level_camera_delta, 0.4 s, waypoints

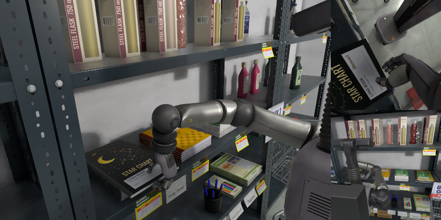R -50 394 568, -61 70 37, 60 71 -37, 27, tips 13 20 104, 17 59 105, 3 59 105, -10 60 102. Base. Camera 459, -2 32 95, 100 5 0

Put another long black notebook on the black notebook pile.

R468500532500499500499t500500500i500500500r500500500 B500500500
